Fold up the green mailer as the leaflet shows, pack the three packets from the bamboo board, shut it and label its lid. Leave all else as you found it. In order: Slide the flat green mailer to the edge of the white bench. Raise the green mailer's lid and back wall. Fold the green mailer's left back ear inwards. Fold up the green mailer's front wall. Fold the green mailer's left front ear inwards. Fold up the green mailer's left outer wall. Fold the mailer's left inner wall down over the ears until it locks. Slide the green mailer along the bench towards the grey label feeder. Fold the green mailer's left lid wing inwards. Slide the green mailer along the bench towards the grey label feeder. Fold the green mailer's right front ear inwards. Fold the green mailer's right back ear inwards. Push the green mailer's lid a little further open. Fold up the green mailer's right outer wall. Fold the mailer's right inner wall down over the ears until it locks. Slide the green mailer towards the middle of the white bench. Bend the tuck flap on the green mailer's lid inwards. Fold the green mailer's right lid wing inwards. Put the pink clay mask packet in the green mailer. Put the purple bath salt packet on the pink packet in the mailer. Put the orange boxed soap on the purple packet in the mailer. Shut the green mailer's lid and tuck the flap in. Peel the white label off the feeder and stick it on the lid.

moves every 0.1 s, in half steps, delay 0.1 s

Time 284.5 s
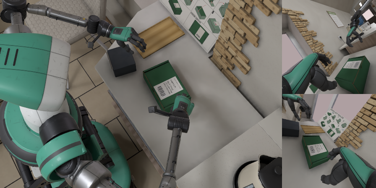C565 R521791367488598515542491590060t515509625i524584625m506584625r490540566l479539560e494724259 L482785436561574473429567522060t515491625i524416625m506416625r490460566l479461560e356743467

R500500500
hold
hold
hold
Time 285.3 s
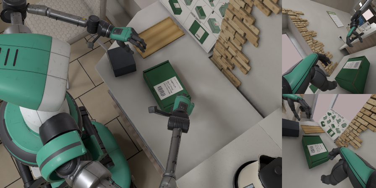C565 R522791367488598515542491590060t515509625i524584625m506584625r490540566l479539560e494724259 L482785436561574473429567522060t515491625i524416625m506416625r490460566l479461560e356743467

done
